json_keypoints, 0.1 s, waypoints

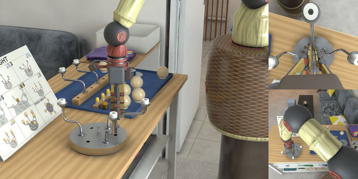R 536 285 972, 0 0 -100, -1 100 0, 8. Base. Camera 436 1673 1602, 3 -93 -36, -100 -3 0
{"arm": {"points": [535.8, 284.3, 1092.4, 535.7, 270.8, 972.4, 535.5, 298.6, 972.5]}, "base": [0.0, 0.0, 0.000]}

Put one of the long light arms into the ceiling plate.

{"arm": {"points": [536.7, 284.2, 1092.4, 536.3, 274.5, 972.4, 536.2, 294.5, 972.5]}, "base": [0.8, 0.4, 0.000]}
